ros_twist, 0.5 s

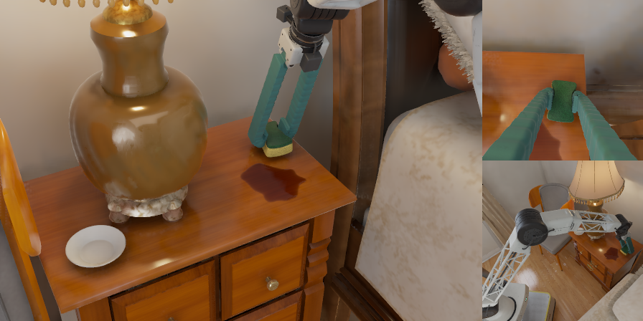R 1052 576 46, 29 24 -93, 63 -77 0, 45. Camera -64 341 799, 78 22 -59, 27 -96 1

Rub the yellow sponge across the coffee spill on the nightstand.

twist: {linear: {x: -0.065, y: -0.082, z: 0.001}, angular: {x: -0.02, y: 0.02, z: 0.39}}
gripper: {position: 0.042}
